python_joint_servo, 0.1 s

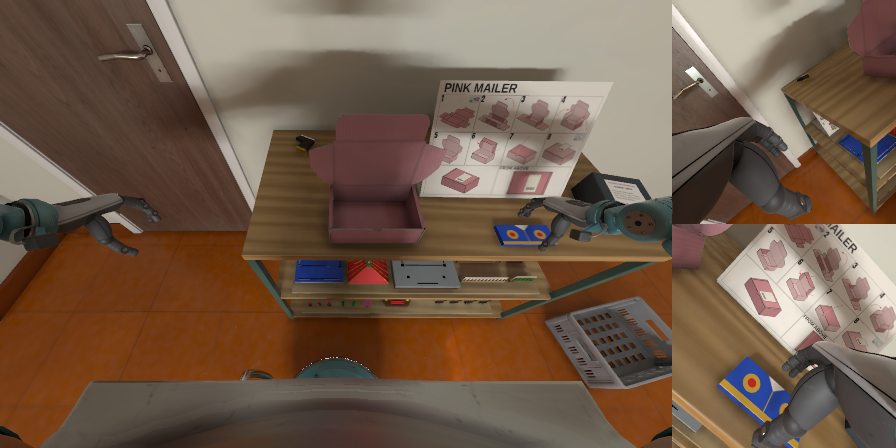R joints 10 76 -17 94 67 -38 12, 481 -507 800, 0 0 -100, 100 0 0, 87, tips 15 -4 124, 21 98 125, 4 98 125. L joints -23 66 31 119 75 -57 13, 416 412 881, -2 -21 -98, -100 9 0, 68, tips 15 -5 124, 21 -89 125, 4 -89 125. Torso joints 258. Base. Head 0 56. Camera 159 0 1300, 56 0 -83, 0 -100 0
right.servo_j([0.167, 1.328, -0.291, 1.635, 1.166, -0.661, 0.216])
right.gripper.move(0.087)
right.move_thumb(0.015, -0.004, 0.124)
right.move_index(0.021, 0.098, 0.125)
right.move_middle(0.004, 0.098, 0.125)
left.servo_j([-0.404, 1.144, 0.541, 2.072, 1.303, -1.002, 0.219])
left.gripper.move(0.068)
left.move_thumb(0.015, -0.005, 0.124)
left.move_index(0.021, -0.089, 0.125)
left.move_middle(0.004, -0.089, 0.125)
torso.move(0.258)
base.move(0.000, 0.000, 0.000)
head.move(0.001, 0.979)

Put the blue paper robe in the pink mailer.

right.servo_j([0.170, 1.320, -0.295, 1.631, 1.159, -0.660, 0.213])
right.gripper.move(0.084)
right.move_thumb(0.015, -0.001, 0.124)
right.move_index(0.021, 0.095, 0.125)
right.move_middle(0.004, 0.095, 0.125)
left.servo_j([-0.402, 1.146, 0.537, 2.072, 1.302, -1.003, 0.220])
left.move_index(0.021, -0.088, 0.125)
left.move_middle(0.004, -0.088, 0.125)
head.move(0.002, 0.977)
